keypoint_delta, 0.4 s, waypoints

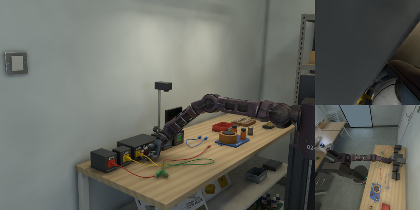R -74 536 1449, -82 5 -56, 6 100 1, 6, tips 9 29 103, 19 47 105, 5 48 105, -9 36 47, -19 35 43. Base. Camera 574, 0 20 98, 100 -1 0

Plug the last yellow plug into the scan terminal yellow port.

R492499505499504501498493501t512546463i495473484m498475482r500500500l500500500 B500500500
